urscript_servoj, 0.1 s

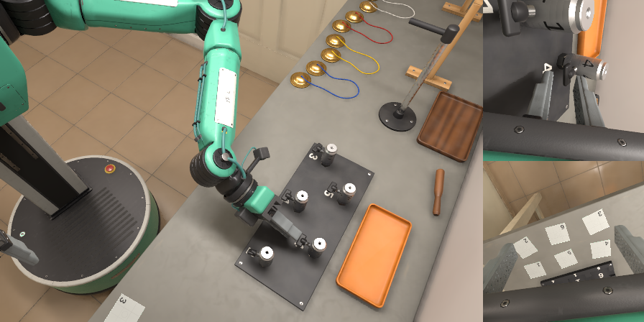R joints 108 28 -87 98 -73 99 -108, 551 -76 240, 0 0 -100, 0 100 0, 110. L joints 75 51 -87 100 21 -62 -19, 761 327 47, 83 19 -52, 54 -5 84, 24. Torso joints 577. Camera 845 105 694, -36 36 -86, 72 70 -1
servoj([1.8797, 0.4835, -1.5190, 1.7134, -1.2717, 1.7217, -1.8824]) # right
rq_move(0) # right
servoj([1.3064, 0.8948, -1.5191, 1.7372, 0.3642, -1.0793, -0.3286]) # left
rq_move(199) # left
set_torso([0.577])

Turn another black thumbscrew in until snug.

servoj([1.3080, 0.8907, -1.5204, 1.7284, 0.3648, -1.0749, -0.3353]) # left
